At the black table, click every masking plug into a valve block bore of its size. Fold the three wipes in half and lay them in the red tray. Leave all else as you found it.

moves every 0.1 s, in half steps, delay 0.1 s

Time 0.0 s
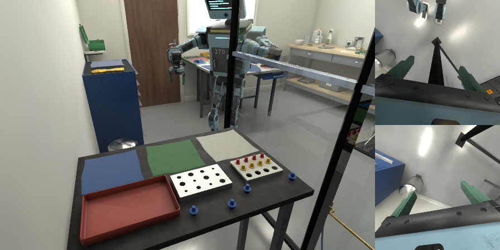C527 R484626682500600500587500451110e475575759 L599607700500600501587501450110e661566655

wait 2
R504502501499498502500
R509504501496496502500
R515506503494494505500e499514512
R519506503492492509500e500522514
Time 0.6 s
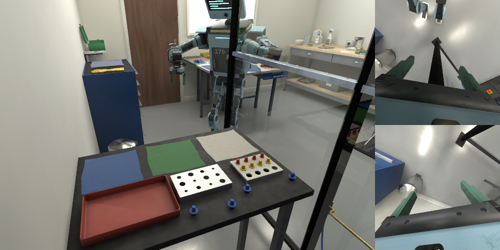C527 R485626682499600499588500453110e475576760 L599607700500600501587501450110e661566655

R527506504489488509500e499524519
R533504505484488509500e499526523
R536500507481486511500e500528529
R539496510479486513500e501530530
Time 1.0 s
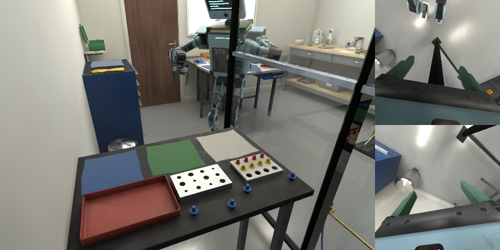C527 R491627683493599490591502459110e474581763 L599607700500600501587501450110e661566655

R545490509476486510500e501530530
R547484510474486509500e501530534
R546478514472486510500e503530536
R548470515470486509500e503526536
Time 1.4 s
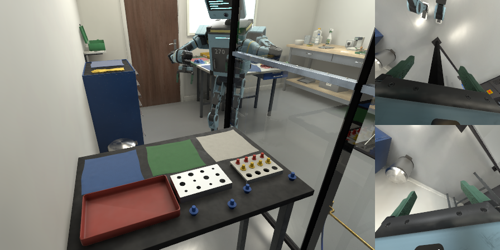C527 R499626685488596474595503468110e475587770 L599607700500600501587501450110e661566655

R548468518471488507500e504524534
R545464519472490505500e503522531
R543462519473490504500e503520531
R537464520476490503500e503518528
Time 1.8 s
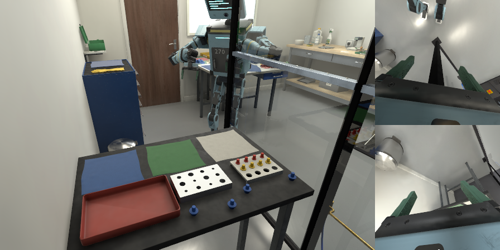C527 R510618690486586450597502477110e475592778 L599607700500600501587501450110e661566655

R529466517479494503500e503512524
R525474517484496502500e502510518
R518478512487496501500e503506514
R510488507
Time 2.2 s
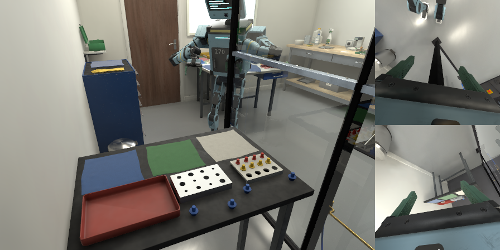C527 R517611694488577437598500482110e476595783 L599607700499600501587501450110e661565655

R503496502497498501500
hold
R500500500500500500500
hold
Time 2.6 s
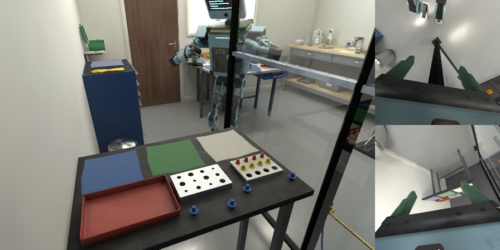C527 R519609695489574434599500484110e476596784 L599607700500600501587501450110e661566655

R500500500
B500499500
B499496501
B499492503
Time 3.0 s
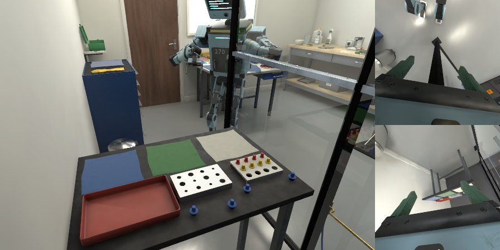C527 R518609695489574434599500483110e476596784 L599607700499600501587501450110e661566655

B498488504
B498484504
B497480505
B497477507
